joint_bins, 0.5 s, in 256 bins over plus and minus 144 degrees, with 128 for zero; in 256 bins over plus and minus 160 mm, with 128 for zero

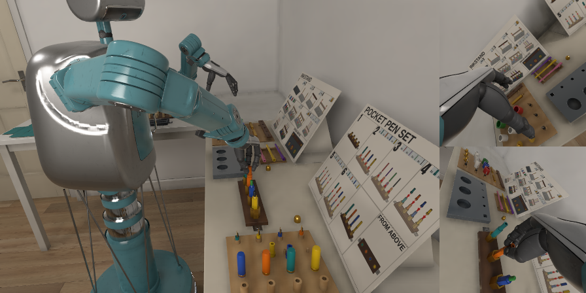R joints 117 53 -134 118 -117 20 -148, 469 -170 94, 5 6 -100, 65 76 8, 3, tips 15 37 124, 24 53 125, 6 59 125. L joints 51 48 -23 144 52 -115 56, 409 238 225, 0 0 -100, -100 0 0, 96, tips 15 12 123, 21 -106 124, 4 -106 125. Torso joints 286. Base. Camera 388 -909 492, 0 92 -40, 100 -3 -7

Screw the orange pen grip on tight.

112 123 147 137 104 173 181 0 128 133 126 128 127 127 128 125 126 128 128 128 128 128 128 128 255 128 128 128 128 128 128 128 128 128 128 128 128 128
